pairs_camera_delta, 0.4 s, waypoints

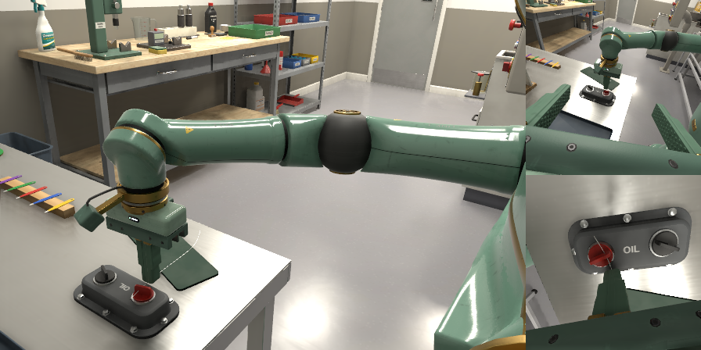R -170 149 650, -4 91 41, -89 -22 39, 0. L -240 54 261, 27 -9 96, 94 24 -24, 110. Camera 1312, 5 -91 -41

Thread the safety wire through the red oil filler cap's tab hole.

R: position x=-5 y=+4 z=-11 rotation rx=+0.3 ry=-5.0 rz=-1.8 | L: position x=+0 y=+0 z=+0
